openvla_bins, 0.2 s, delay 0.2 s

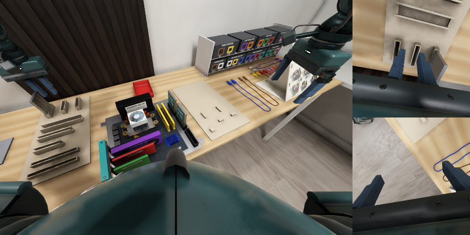R 355 -98 377, 0 64 77, -3 -77 64, 110. L -504 -100 464, 1 65 76, -90 34 -28, 23. Base. Head 0 50. Camera 427, 0 -64 -77

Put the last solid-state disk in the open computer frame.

128 128 128 128 128 128 255 103 127 130 128 128 128 54 128 128 128 128 128
